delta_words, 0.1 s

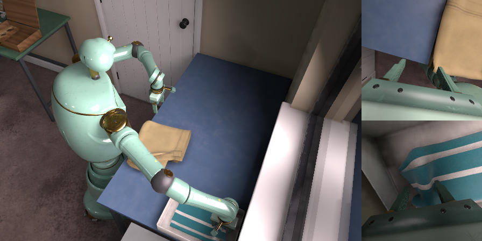R 185 1310 447, -1 100 1, -91 -1 41, 65. L -125 1188 1083, 0 100 -1, -34 0 -94, 81. Base. Camera 1338, 0 77 63, 100 0 0

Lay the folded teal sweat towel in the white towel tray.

R right 1 tipaway 0 close 1 L right 0 B500500500
